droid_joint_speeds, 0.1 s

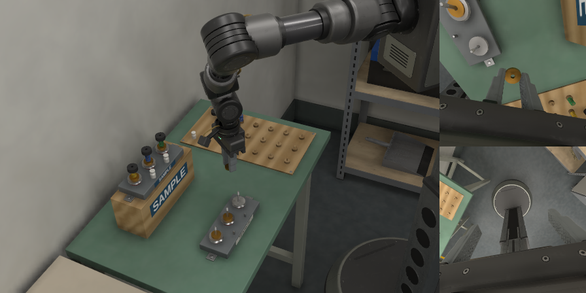R joints 132 15 -83 134 -70 40 -141, 306 -81 478, 0 0 -100, 0 -100 0, 110. L joints 40 102 -93 116 -38 -11 14, 178 597 106, 0 0 -100, 99 11 0, 25. Torso joints 898. Base. Camera -889 999 1125, 72 -26 -64, -37 -93 -5

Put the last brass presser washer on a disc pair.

[-0.01, 0.00, -0.01, 0.00, 0.00, -0.01, -0.01, 0.00, -0.25, 0.18, -0.61, 0.00, 0.84, -0.01, -0.41, 0.81, 0.003, 0.000, 0.000, 0.00]
